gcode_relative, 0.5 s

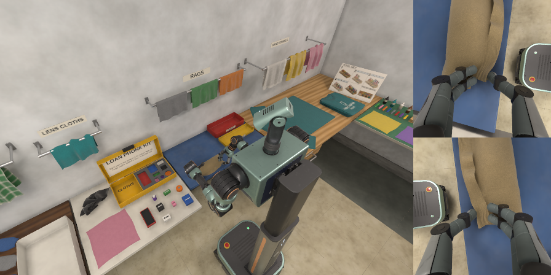R 504 -107 810, 20 40 -89, 98 -8 19, 18, tips 0 -18 146, 12 17 146, -12 18 147. L 503 103 808, 21 -39 -89, -98 -9 -19, 18, tips 0 18 145, 12 -17 147, -12 -17 147. Base. Camera -307 583 2072, 60 -41 -69, -59 -81 -3

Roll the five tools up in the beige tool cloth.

T1 G91 G1 X15.2 Y-13.7 Z35.4 A-5.3 B4.1 C1.3 S18.9
T2 G91 G1 X7.9 Y24.0 Z52.6 A4.1 B-1.8 C0.5 S17.7
